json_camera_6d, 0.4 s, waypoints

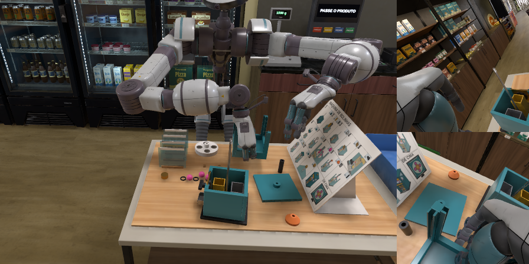R 210 89 1188, 17 67 72, -6 74 -67, 5, tips 21 45 153, 34 70 154, 7 70 154. L 296 5 901, -24 93 29, 69 -5 73, 24, tips 22 -28 153, 22 -88 154, 9 -55 92. Base. Camera 764, 1 -87 -50
{"right": {"position": [0.210, 0.089, 1.188], "rotation": [0.984, -0.069, -0.165, -0.061, 0.738, -0.672], "gripper": 0.005, "thumb": [0.021, 0.045, 0.153], "index": [0.034, 0.070, 0.154], "middle": [0.007, 0.070, 0.154]}, "left": {"position": [0.296, 0.005, 0.901], "rotation": [-0.688, -0.371, 0.624, 0.685, -0.049, 0.726], "gripper": 0.024, "thumb": [0.022, -0.028, 0.153], "index": [0.022, -0.088, 0.154], "middle": [0.009, -0.055, 0.092]}, "base": [0.000, 0.000, 0.000]}

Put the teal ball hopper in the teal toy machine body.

{"right": {"position": [0.203, -0.035, 1.094], "rotation": [0.982, -0.060, -0.178, -0.087, 0.694, -0.715], "gripper": 0.000, "thumb": [0.026, 0.080, 0.137], "index": [0.030, 0.054, 0.147], "middle": [0.007, 0.054, 0.145]}, "left": {"position": [0.296, 0.004, 0.901], "rotation": [-0.688, -0.370, 0.624, 0.685, -0.049, 0.727], "gripper": 0.023, "thumb": [0.022, -0.028, 0.153], "index": [0.022, -0.088, 0.154], "middle": [0.009, -0.055, 0.092]}, "base": [0.000, 0.000, 0.000]}
